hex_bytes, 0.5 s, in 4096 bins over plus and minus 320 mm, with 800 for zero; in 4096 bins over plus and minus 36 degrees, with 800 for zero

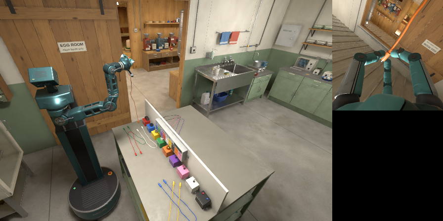R -285 342 1200, 0 1 100, -100 0 0, 16, tips 0 -15 152, 15 8 152, -14 8 151. Base. Camera 1943, 2 56 83, 100 -3 0

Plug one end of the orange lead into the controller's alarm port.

58595E78A80C4CA815FE9800800800800800800800800800800800800
